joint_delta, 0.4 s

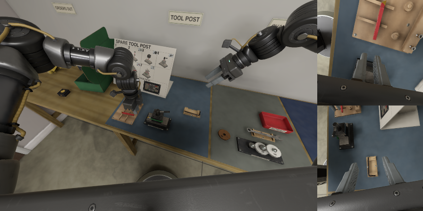R joints 111 60 -93 113 -64 25 81, 506 -269 244, 17 55 -82, 96 -30 0, 50. L joints 105 13 -110 107 -70 9 74, 479 93 81, 0 0 -100, 95 -32 0, 15. Torso joints 730. Base. Head -4 51. Camera 126 -5 558, 62 -5 -78, -8 -100 0

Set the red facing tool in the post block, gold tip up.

R499499500501501499500500 L483519469483521481470500 T501 B500500500
